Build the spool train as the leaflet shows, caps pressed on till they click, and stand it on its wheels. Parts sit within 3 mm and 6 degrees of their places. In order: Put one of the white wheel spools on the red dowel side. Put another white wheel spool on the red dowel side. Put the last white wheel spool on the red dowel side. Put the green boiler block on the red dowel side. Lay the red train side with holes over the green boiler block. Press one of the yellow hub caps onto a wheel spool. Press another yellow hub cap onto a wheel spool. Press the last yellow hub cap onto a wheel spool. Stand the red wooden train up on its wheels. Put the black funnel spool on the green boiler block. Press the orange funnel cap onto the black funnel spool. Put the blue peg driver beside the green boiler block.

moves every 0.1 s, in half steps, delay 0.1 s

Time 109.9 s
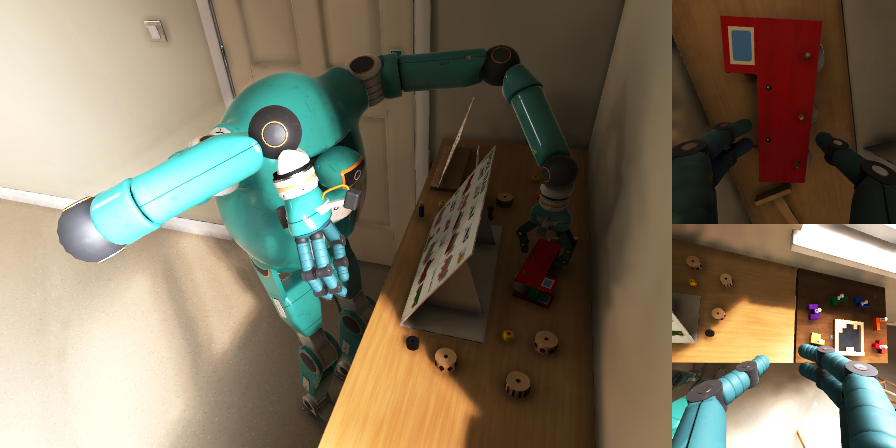C538 R488624379527590466474473407031t500475645i512524646m488524647e403597385 L607709474500600496419502558069t500544645i512457647m488458647e585613536

L502452506t500488500i500512500m500512500
L509450534498494497500t500488500i500512500m500512500e499456541
L517464568495488491500t500489500i500512500m500512500
L524484590495482484500t500494499i500505499m500505499
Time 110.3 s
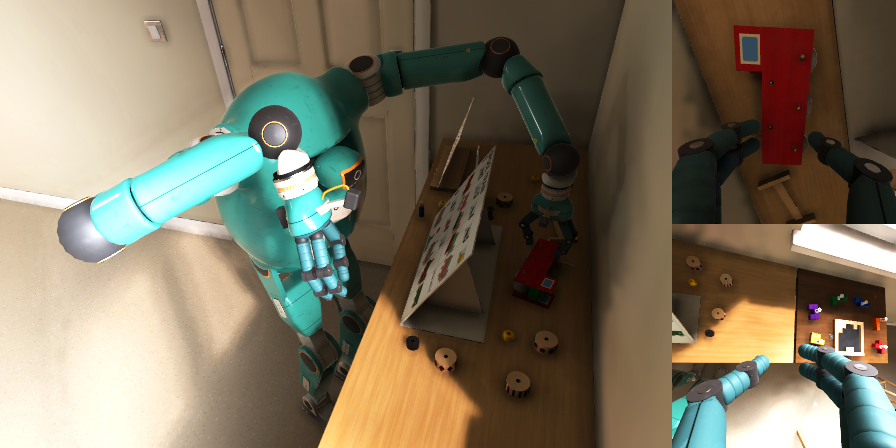C538 R488624379527590466474473407031t500475645i512524646m488524647e403597385 L607702476501600495418504557049t500533646i512467647m488467647e585608541

L525500597491478479500t500498500i500503500m500503500
L523510601491476479500t500496499i500504499m500504499
L523512601492476481500t500489497i500509498m500509498
L524516600496474488500t500498500i500502500m500502500
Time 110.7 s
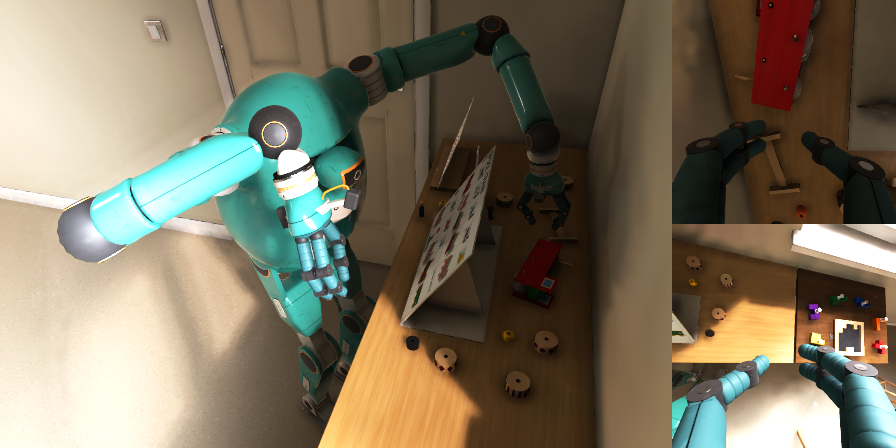C538 R488624379527590466474473407031t500475645i512524646m488524647e403597385 L613700497517598491412519543037t500527645i512473646m488473647e583602561

L527518600498472494500t500494499i500505499m500505499
L529518599499472498500t500505502i500497501m500497501
L526518596498472501500e481500548
L529518599500472500500e480498543
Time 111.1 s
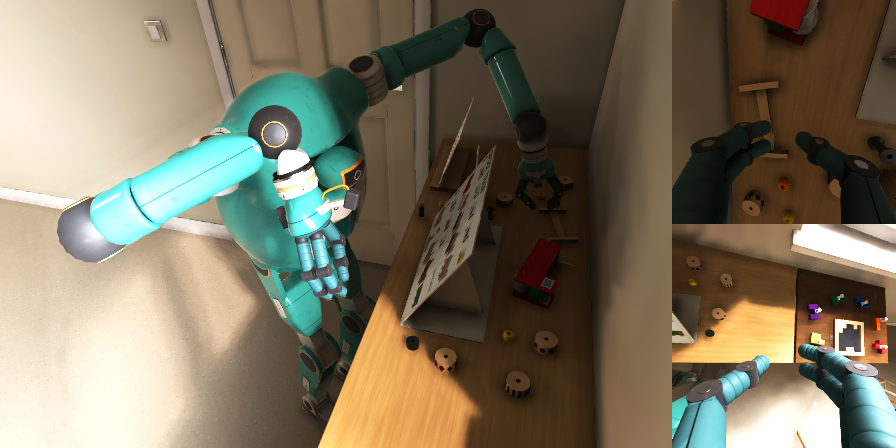C538 R488624379527590466474473407031t500475645i512524646m488524647e403597385 L619704519524597493406525524026t500521644i512478646m488478646e579602576

L529518599500472500500e481500540
L528520598501472504500e485504532
L528522598501474512500e488506524
L529522599502476519500e494512515
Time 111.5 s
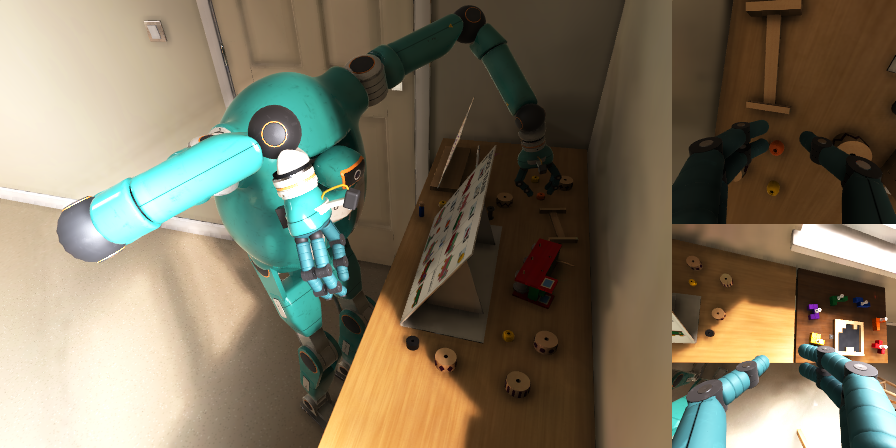C538 R488624379527590466474473407031t500475645i512524646m488524647e403597385 L625708541524597498403524504033t500526646i512475646m488476646e575603585

L530522598500476523500e502518503
L529520589499480521500e508520494
L524518580499484518500
L519514564500488513500
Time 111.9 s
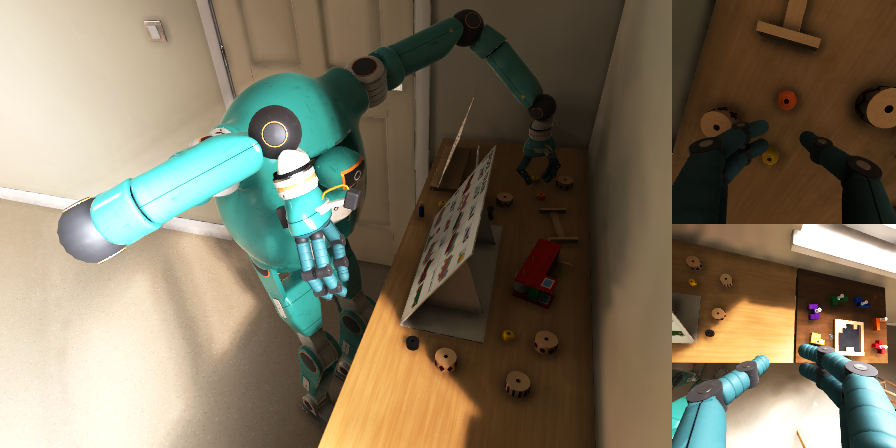C538 R488624379527590466474473407031t500475645i512524646m488524647e403597385 L630713562509600500401509487033t500526646i512475646m488476646e575606586

L512514549501492507500
L508506527500496503500
L504502515
L501502504
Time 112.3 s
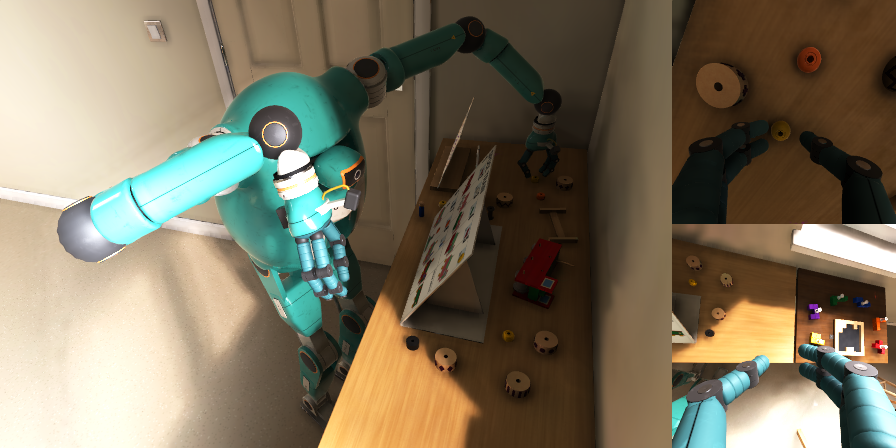C538 R488624379527590466474473407031t500475645i512524646m488524647e403597385 L633715573502600500402502480033t500526646i512475646m488476646e576610586

hold
hold
L500500500
L500500500500498500500
hold
